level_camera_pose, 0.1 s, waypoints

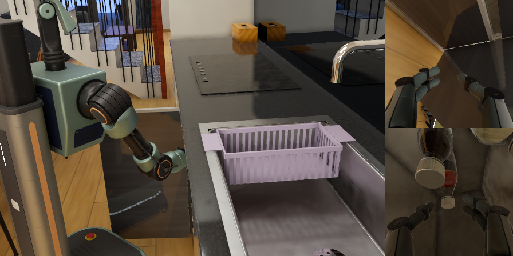R 192 866 1455, 63 76 -14, 21 0 98, 54, tips 0 -36 146, 12 35 147, -12 35 147. L -305 932 1740, 60 68 -42, 35 -70 -62, 35, tips 0 26 145, 12 -25 147, -12 -26 147. Camera 1086, -2 39 92, 100 4 0
R548716614563576486521500598054t500500500i500500500m500500500 L424733685560568458535430438035t500500500i500500500m500500500

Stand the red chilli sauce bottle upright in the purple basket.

R550720612562576480530501595048t500504500i500497500m500497500 Li500501500m500501500
